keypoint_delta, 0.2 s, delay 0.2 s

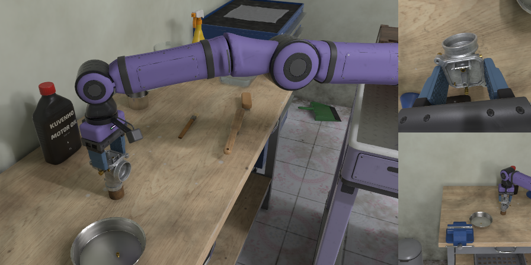R -215 495 660, 0 100 -1, -44 -1 -90, 56. Camera 622, 0 55 84, 100 1 0

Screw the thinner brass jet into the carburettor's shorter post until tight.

R507498500493501498503500503
